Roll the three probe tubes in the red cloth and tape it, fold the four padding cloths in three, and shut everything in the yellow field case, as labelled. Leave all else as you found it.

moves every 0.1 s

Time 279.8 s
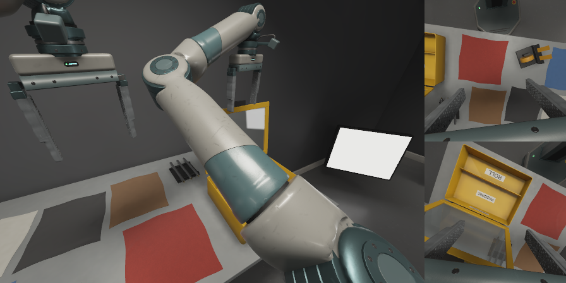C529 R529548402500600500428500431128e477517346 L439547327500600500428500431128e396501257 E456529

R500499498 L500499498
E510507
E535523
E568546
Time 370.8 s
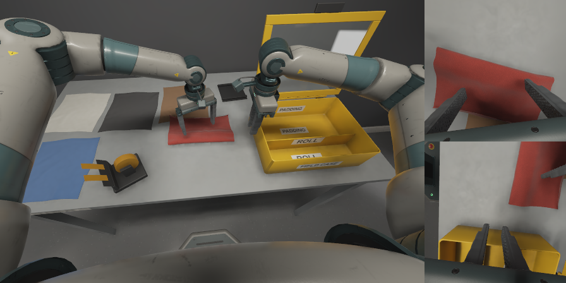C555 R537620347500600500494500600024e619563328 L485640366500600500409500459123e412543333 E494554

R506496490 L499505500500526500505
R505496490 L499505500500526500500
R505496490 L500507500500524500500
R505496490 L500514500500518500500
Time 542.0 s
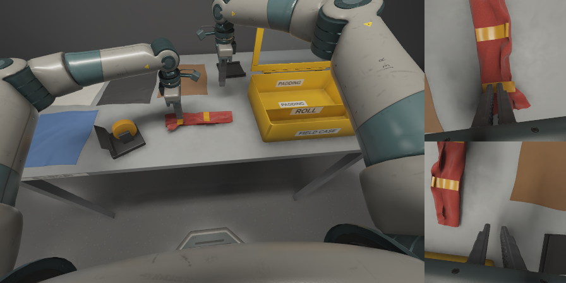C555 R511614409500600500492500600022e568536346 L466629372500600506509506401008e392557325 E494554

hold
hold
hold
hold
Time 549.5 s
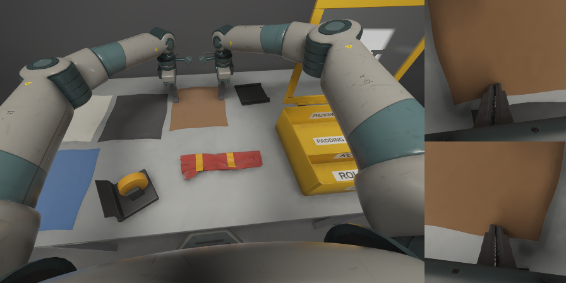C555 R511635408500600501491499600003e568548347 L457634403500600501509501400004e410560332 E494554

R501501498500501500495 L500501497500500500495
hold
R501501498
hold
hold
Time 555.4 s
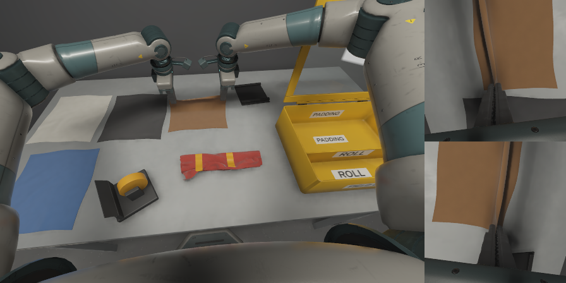C555 R512623393498597524491476597002e586533342 L458622389498597524508524403003e391554325 E494554

R502491463524500502500 L500491463524500502500
R502500462524500502500 L501500462524500502500
R503508463524500502500 L501508463524500502500
R502516464523500502500 L501516465523500502500
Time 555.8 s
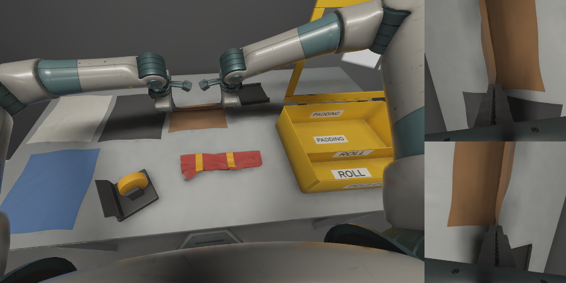C555 R512623383496588548492452588002e592530340 L458623378496588548507548413003e381555320 E494554

R502521467521500503500 L501521467520499502500
R501522470518500503500 L501522470517499502500
R502521474514500502500 L501521474514499501500
R501516479511500501500 L500517480511500501500
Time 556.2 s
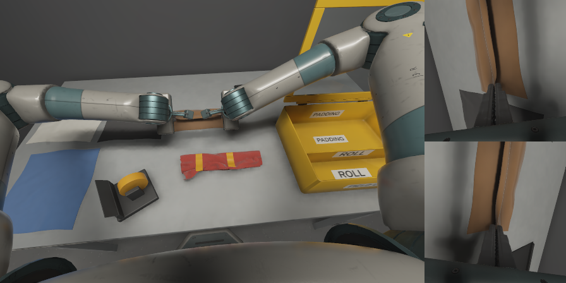C555 R512630374494577563493437577002e592539341 L458629369495578563507563423003e379564317 E494554

R501511485507500501500e493518503 L500512485
Re495509502 L499506491504500501500e501508499
hold
R501500498501501500500
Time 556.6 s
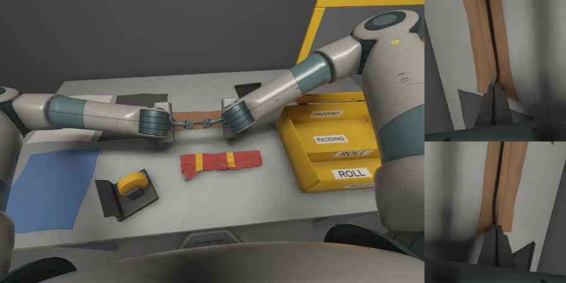C555 R512632371494575566493433574002e591543342 L459632366495574567506567426003e379568317 E494554

hold
hold
hold
R502499497 L500499498
R502499495 L500499496
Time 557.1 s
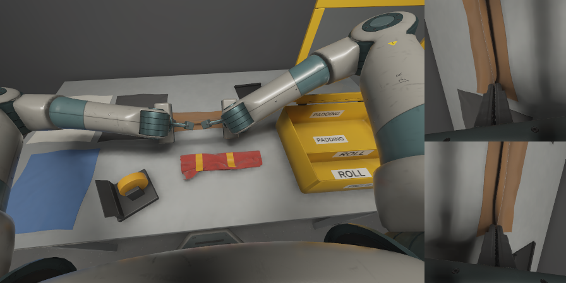C555 R512632371494574567494433574002e590544343 L459632366495574567506567426003e379568317 E494554

R502499494 L500499494
R502499494500500500510 L500499494501499500506
R502498496500500500506 L499498496
R501498498 L500497499500500500506
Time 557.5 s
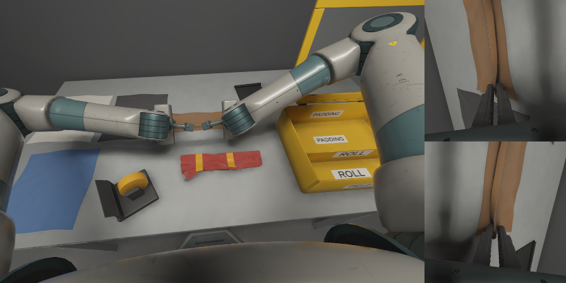C555 R513632370494574567494433574010e590544343 L458632365494574567507567426008e379568317 E494554

R500497501500500500504 L500496501
R500496502 L500497502
R500496499 L500496500
R500496495 L501496496
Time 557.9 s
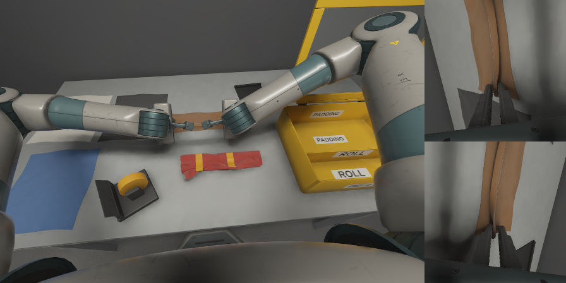C555 R513631370494574567494433574014e591543342 L458631365494574567506567426014e379568317 E494554

R501496488 L501496488
R502495482 L502495482
R502494478499500500500 L502494477499500500500
R502491476498500499503e497492501 L502491476498500500503
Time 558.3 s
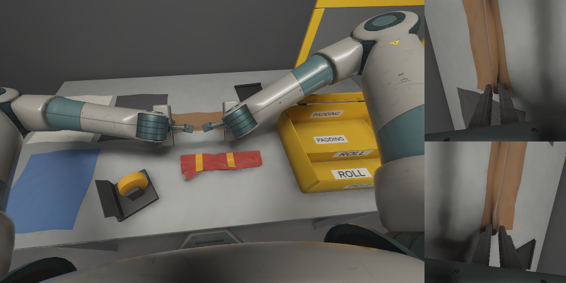C555 R513630366494574567494433574014e591543342 L459630361495574567506567426014e379568317 E494554

R502488479493500499500 L502487479493499500500
R502483483489500498500 L502483484489499499500
R502479488486500499500 L502479488486500499500
R501476491486500499500 L502477491486500499500
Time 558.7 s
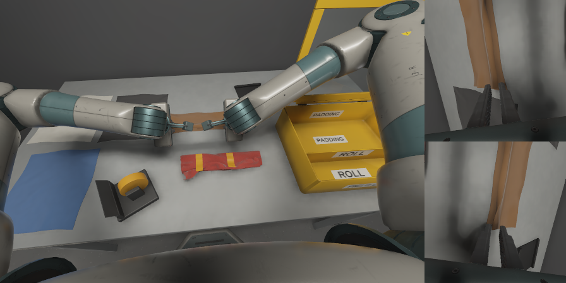C555 R514627361495579561493439579017e591537342 L459627356495579561507561421017e379564317 E494554

R500478493489500499500 L501477493489500499500
R500482495492500499500 L501481495492500499500
R500488497495500500500 L500488497495500499500
hold
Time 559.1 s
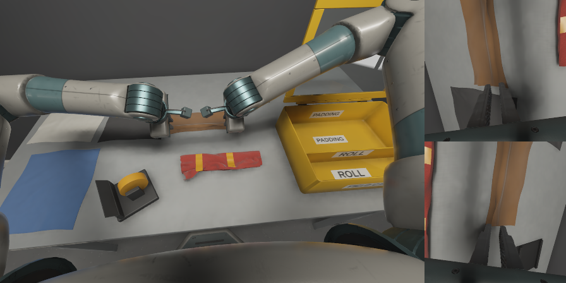C555 R514620359496586551492449586017e594531340 L459620354496586551508551414017e378558317 E494554

hold
hold
hold
hold
B500506500
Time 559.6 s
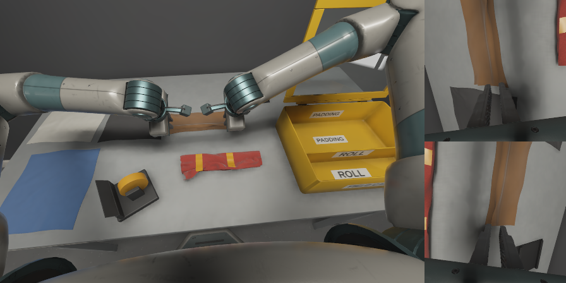C555 R514620359495586550493450586017e594530339 L459620354496587550508550414017e378558317 E494554

B499517500
B498531500
B497542500
B496552500
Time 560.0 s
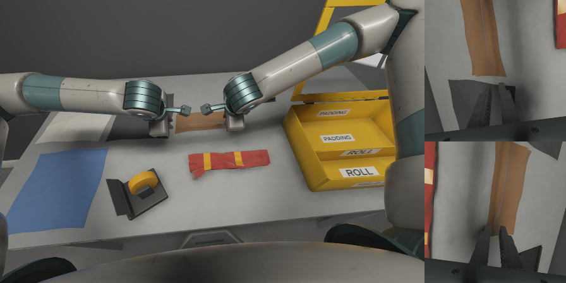C555 R513620359495586550493450586017e593530339 L458619354495587550508550414017e376557317 E494554

B496560500
B495565499
B495567499
B495568500
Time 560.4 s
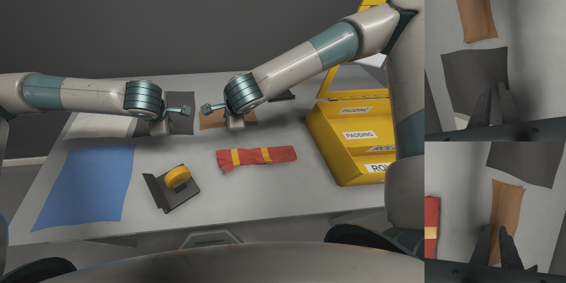C555 R514620359495586550493450586017e591530338 L459620354496587550508550414017e374558317 E494554

B496566500
B496560500
B496552500
R502499499500500500500 L503499499 B497543500
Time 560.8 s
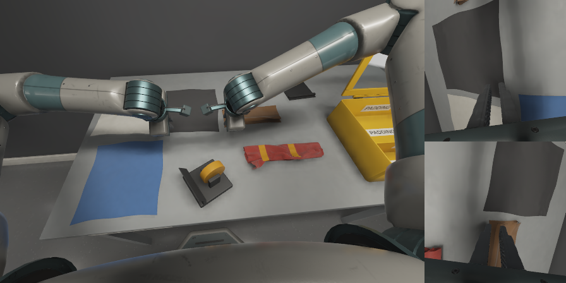C555 R514620359496586550492450586017e596530339 L460620354496587550508550414017e379558317 E494554

Le501495501 B498532500
B499520500
hold
hold
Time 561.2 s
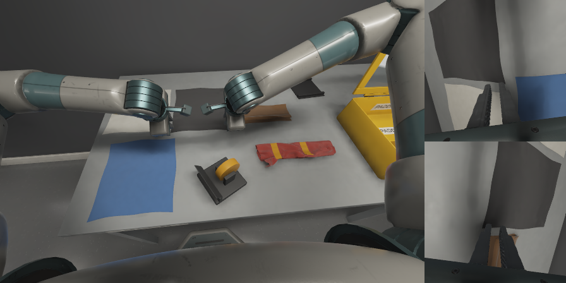C555 R514619359496586550492450586017e596530339 L460619354496586550508550414017e379556318 E494554

hold
hold
hold
hold
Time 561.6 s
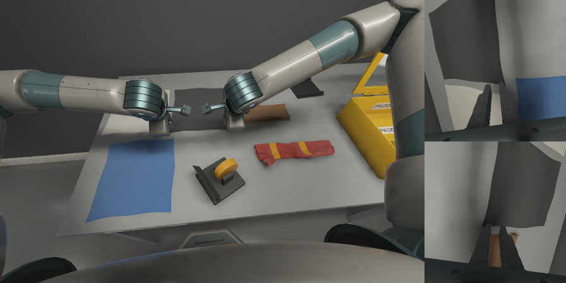C555 R513619359495586550493450586017e594530339 L459619354496586550508550414017e378556317 E494554

R500500499
hold
hold
hold
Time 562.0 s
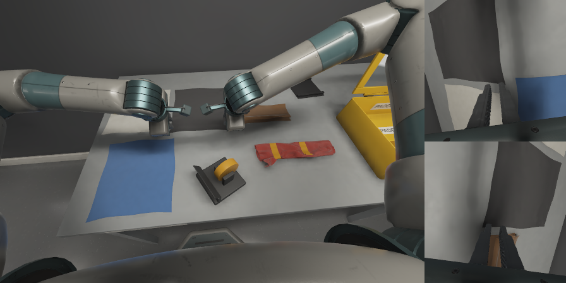C555 R514619359495587550492450586017e594530339 L459619354496587550508550414017e378556318 E494554

hold
R500499504499500500503 L500499504499500500503
R500499511497500500508 L500499511497500500509
R500500523494501500500 L500500524494501499500
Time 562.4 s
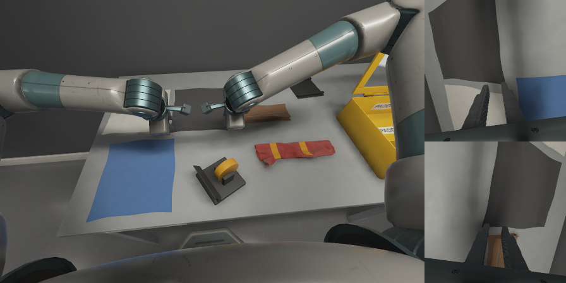C555 R514619359495587550492450586025e595530339 L459619354496587550508550414026e378556318 E494554

R500502535490501499508 L500502536490501499508
R500504545487501499500 L500504548487501499500
R500505552484501499508 L500505555485501499508
R499506555483501499500e489505505 L500506558484501499500
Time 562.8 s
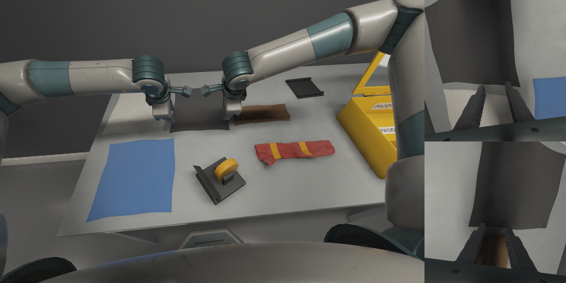C555 R514621372497593538493462592041e595530339 L459621368497593538507538408042e380554319 E494554

R499507555483501499508e480511509 L500507557483502498507
R498509553483501499500e473513511 L500509555483502498500
R498511552483501499507 L499511553483501498508
R498513550484502499500 L499513551484501498500
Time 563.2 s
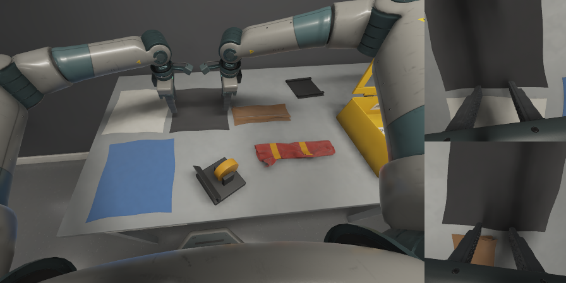C555 R514624389499598519494481598056e588533342 L459624386499598519506519402057e390554325 E494554

R498515548484502499500 L499515549484501499500
R498520541487501500500 L499520543486501499500
R498524533490500500500 L499524535489501499500
R499524521494500500500 L499525522
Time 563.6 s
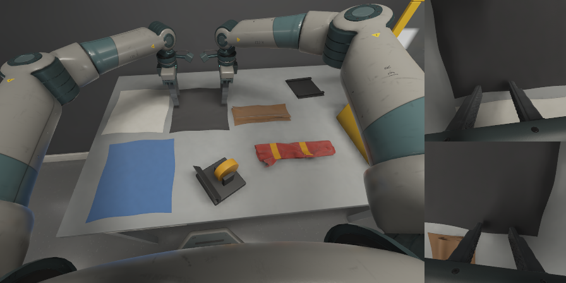C555 R513630403500600502495498600056e575542345 L459629400500600502505502400057e406557331 E494554

R500519511497500500493 L499521511498500500493
R500512501 L499513502500500501500
R501505497501500499494 L500506497501500501494
R501502495 L500502494
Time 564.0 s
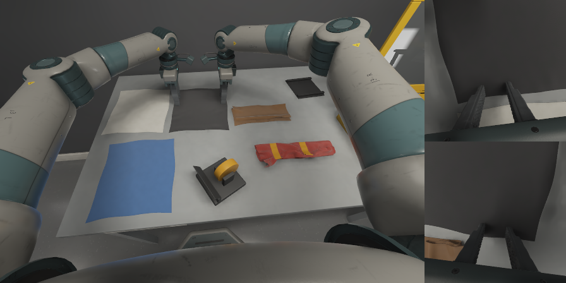C555 R513634406500600500495500600043e572547346 L459634403500600500505500400044e411560332 E494554

R501502494501500500493 L500502494500500500493
R500502494500500500500 L500502494500500500500
R500501494500500500494 L500502494500500500494
R501501493 L500502493
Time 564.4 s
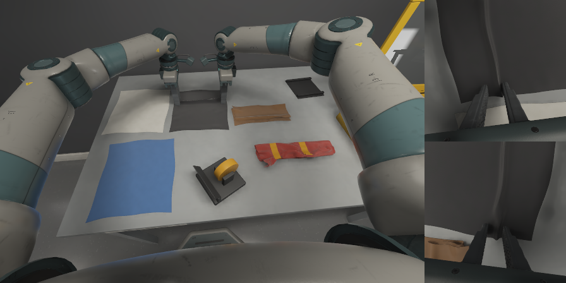C555 R513635405500600500495500600030e572546347 L459634402500600500505500400030e410560332 E494554

R501501493500500500494 L500502493500500500494
R501501493 L500502493
R501501493500500500494 L500502493500500500494
R501501494 L500502493
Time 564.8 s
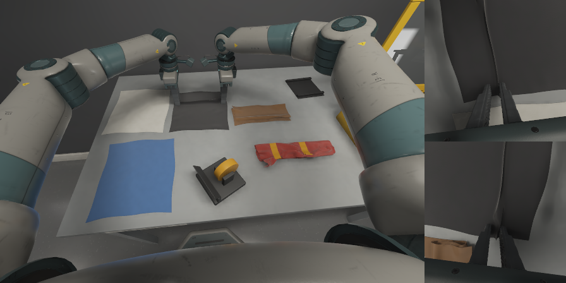C555 R513634403500600500495500600018e574546346 L459634401500600500505500400018e408560332 E494554

R500501494500500500493 L500502493500500500493
R500501494 L500502493
R500501493500500500496 L500502493499500500496
R501501493 L500502493
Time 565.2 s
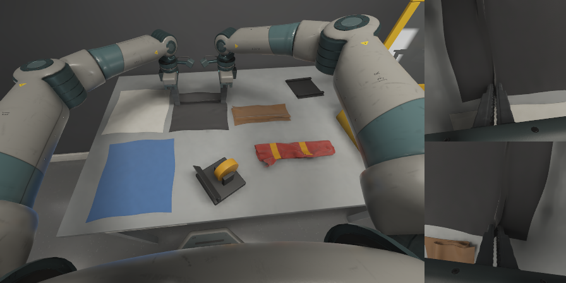C555 R513634401500600500495500600005e575545346 L459634399500600501505501400005e407560331 E494554

R501502494500500500495 L500502493500500500495
R501502494
L499502495
R501502496 L499502496
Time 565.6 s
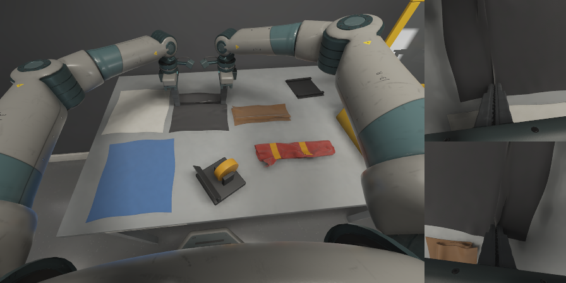C555 R513634400500600501495499600002e576545346 L459634398501600501505501400002e405560331 E494554

hold
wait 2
R501499498 L499499497
R502495497 L499496496
R502489494502500500500 L498489494501500501500
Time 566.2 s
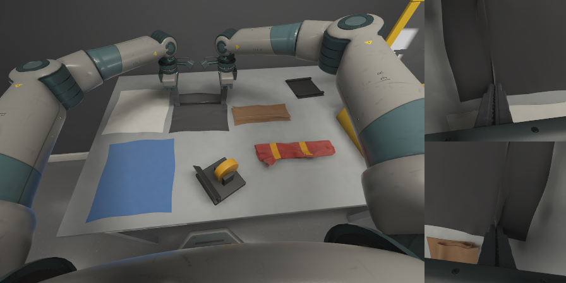C555 R513634400500600500495499600002e576545346 L459634397501600501505501400002e405560330 E494554

R502481491503500500500 L498482491503500501500
R501475486506500500500 L499475487506500501500
R501472482507500500500 L500472482508500501500
R501472478509500500500 L501472478509500500500
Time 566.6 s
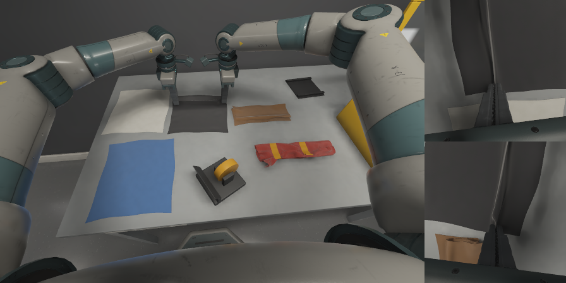C555 R513628396500600506495494600002e581540344 L459628394500600506505506400002e399557329 E494554

R501475475510500500500 L501474475510500500500
R501479473512500501500e521477491 L501479473511500500500
R501483471512500501500e519478491 L501483471512500501500
R502487469513500501500 L501487469513500501500
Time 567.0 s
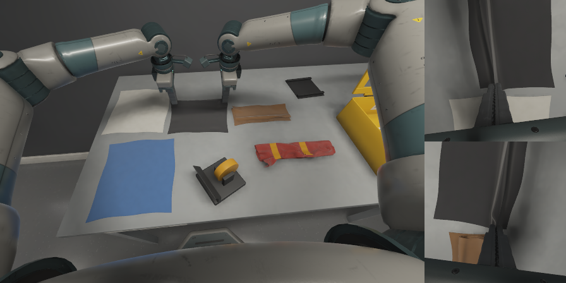C555 R514621389499598518495482598002e588532341 L459621386499598518505518402002e390553325 E494554

R501490467513500501500 L502491467513500501500
R502495467514500501500 L501494467513500500500
R502498467514500501500 L501497466513500500500
R502502467514500501500 L501502467514500501500
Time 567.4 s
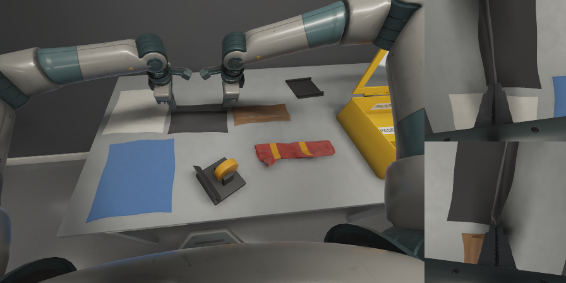C555 R514619380498595530495470595002e593528339 L460619378499595530505530405002e383553321 E494554

R502506467513500501500 L501506467514500501500
R501509468513500500500 L501510468514500501500e491510493
R501512469514500500500e494511505 L501513469514500501500
R501515472514500500500e490516507 L501516472514500501500
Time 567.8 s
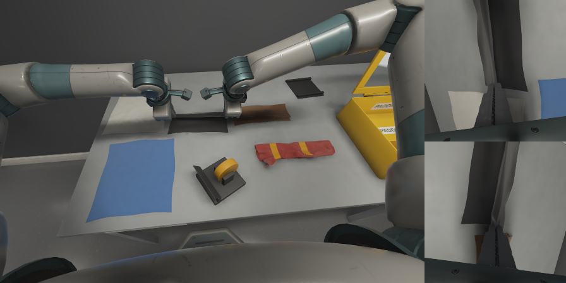C555 R514622370498589545495455589002e594529339 L460622367498589546504546411002e379555318 E494554

R501519474514500501500e488521508 L501519474513500501500
R500521479511500501500 L501521479511500500500
R500522484508500501500 L501521485508500500500
R500518490505501501500 L501518490
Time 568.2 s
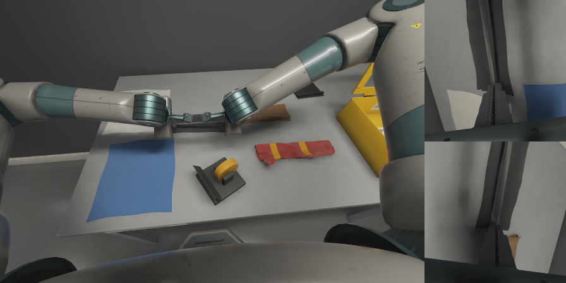C555 R515628363497583556496444582002e591536342 L460628360498582557504557418002e378562317 E494554

R500514494 L500513494503500500500
R501508497502500500500 L501508496
hold
L500501499
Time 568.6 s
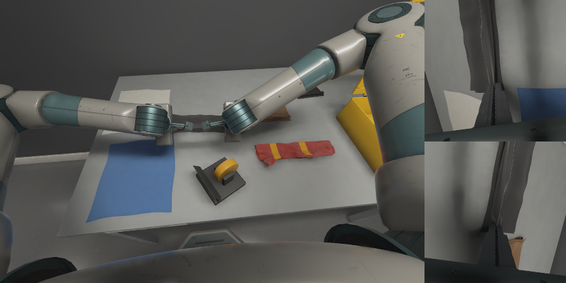C555 R515632362497581559496441581002e590540342 L460632359498581559504559419002e378566317 E494554

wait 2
R500499499
hold
R500499497500502500500 L500499499500501501500
R500499495500503500500 L499499499500502501500
